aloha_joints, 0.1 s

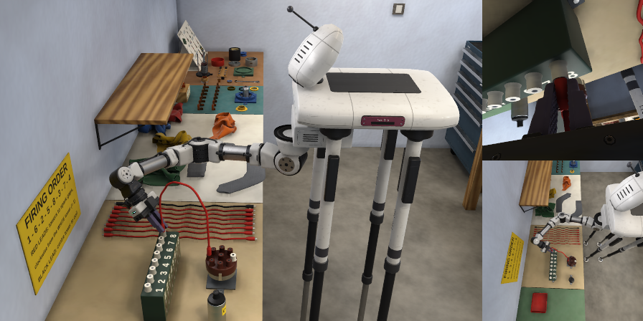R joints 19 86 -82 75 124 -105 -97, 688 240 146, -61 21 -77, -34 -94 1, 13. Torso joints 672. Base. Camera 344 1630 1202, 4 -87 -49, -100 -5 0
[0.329, 1.495, -1.429, 1.311, 2.157, -1.827, -1.688, 0.12, 0.672, 0.000, 0.000, 0.000]

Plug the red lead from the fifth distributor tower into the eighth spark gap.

[0.328, 1.491, -1.431, 1.309, 2.153, -1.826, -1.691, 0.25, 0.672, 0.000, 0.000, 0.000]
